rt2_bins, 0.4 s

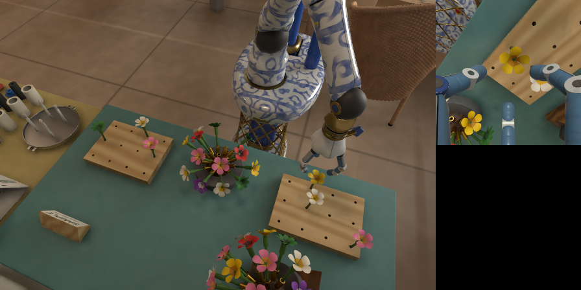R 391 250 173, 1 1 -100, 98 21 1, 62, tips 0 -39 146, 33 19 146, -34 20 146. Base. Camera 899 139 867, -55 -22 -81, -36 93 -1

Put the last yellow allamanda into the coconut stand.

0 128 136 109 126 128 130 144 128 128 128 128 128 128 128 128 128 128 128 128
